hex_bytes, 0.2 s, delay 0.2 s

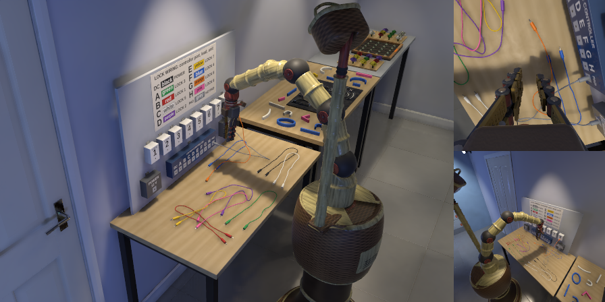R 19 1216 2056, -7 100 -6, -64 1 77, 25. Base. Camera 1453, 1 54 84, 100 -1 0

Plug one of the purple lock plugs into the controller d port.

9AC8D49968328175A2D03800800800
